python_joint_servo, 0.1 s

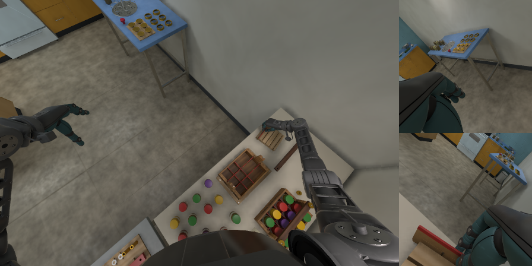R joints 11 35 4 46 78 -58 -87, 465 -522 853, 1 1 -100, 77 64 1, 0, tips 15 38 125, 25 53 126, 7 53 127, -10 40 66. L joints 8 62 8 130 56 -89 31, 461 363 1290, 0 0 -100, -100 0 0, 96, tips 15 12 123, 21 -106 124, 4 -106 125, -13 -107 122. Torso joints 585. Base. Camera 213 -9 1722, 33 -6 -94, -18 -98 0
right.servo_j([0.199, 0.613, 0.062, 0.808, 1.364, -1.021, -1.521])
right.gripper.move(0.000)
right.move_thumb(0.015, 0.038, 0.125)
right.move_index(0.025, 0.053, 0.126)
right.move_middle(0.007, 0.053, 0.127)
right.move_ring(-0.010, 0.040, 0.066)
left.servo_j([0.139, 1.074, 0.147, 2.267, 0.982, -1.556, 0.536])
left.gripper.move(0.096)
left.move_thumb(0.015, 0.012, 0.123)
left.move_index(0.021, -0.106, 0.124)
left.move_middle(0.004, -0.106, 0.125)
left.move_ring(-0.013, -0.107, 0.122)
torso.move(0.585)
base.move(0.000, 0.000, 0.000)

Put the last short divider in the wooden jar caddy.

right.servo_j([0.111, 0.650, 0.087, 0.978, 1.351, -1.032, -1.384])
right.move_thumb(0.016, 0.048, 0.121)
right.move_index(0.023, 0.050, 0.124)
right.move_middle(0.006, 0.049, 0.123)
right.move_ring(-0.010, 0.040, 0.064)
left.servo_j([0.138, 1.074, 0.148, 2.268, 0.982, -1.557, 0.536])
